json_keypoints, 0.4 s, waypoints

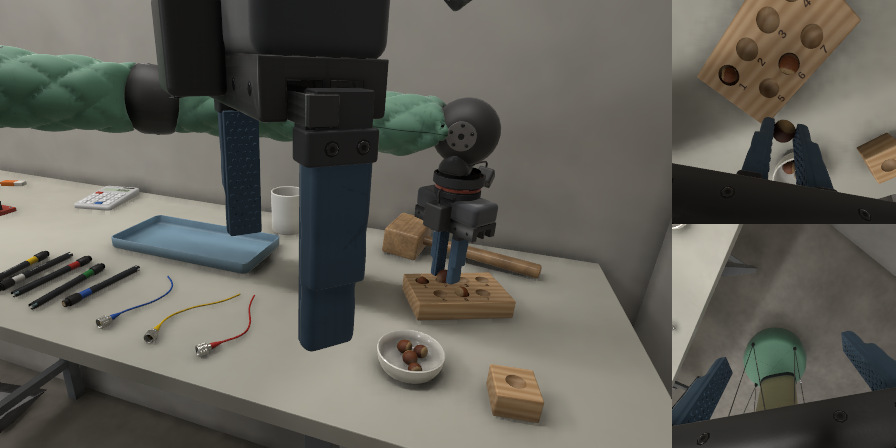R 603 -218 293, 0 0 -100, 0 -100 0, 110. L 954 32 91, 1 0 -100, 12 -99 0, 21. Camera 541 -405 387, 43 83 -36, 90 -44 4
{"right": {"points": [603.2, -217.9, 413.3, 603.0, -152.8, 293.3, 603.0, -282.8, 293.3]}, "left": {"points": [953.2, 31.4, 211.3, 956.4, 11.6, 91.3, 951.6, 51.9, 91.4]}}

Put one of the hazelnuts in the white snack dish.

{"right": {"points": [603.9, -217.7, 413.0, 603.8, -152.7, 293.0, 603.8, -282.7, 293.0]}, "left": {"points": [852.7, -25.2, 199.1, 856.6, -42.0, 79.1, 850.0, -7.5, 79.1]}}
